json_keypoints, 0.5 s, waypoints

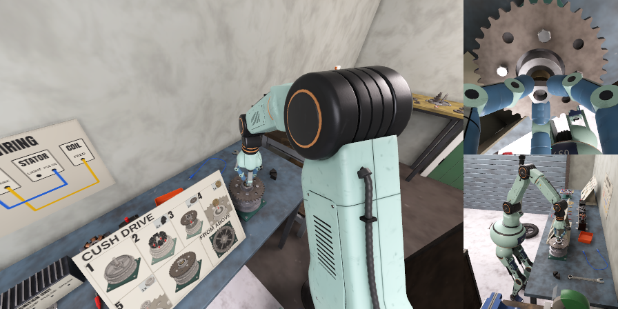R 456 -114 1012, 0 0 -100, -81 -59 0, 14, tips 0 -15 146, 13 7 146, -13 8 147. Base. Camera 49 170 1534, 69 -36 -63, -46 -89 0
{"arm": {"points": [455.4, -113.8, 1131.7, 469.7, -103.9, 1011.8, 442.1, -123.9, 1011.7], "thumb": [0.0, -15.2, 146.3], "index": [12.5, 7.5, 146.1], "middle": [-13.2, 7.8, 146.6]}, "base": [0.0, 0.0, 0.000]}

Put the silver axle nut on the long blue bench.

{"arm": {"points": [455.0, -114.2, 1133.1, 454.0, -104.8, 1013.1, 457.4, -124.5, 1013.2], "thumb": [0.0, -3.1, 140.5], "index": [-1.5, -0.5, 138.1], "middle": [2.8, -1.2, 137.7]}, "base": [-0.2, 0.1, 0.000]}
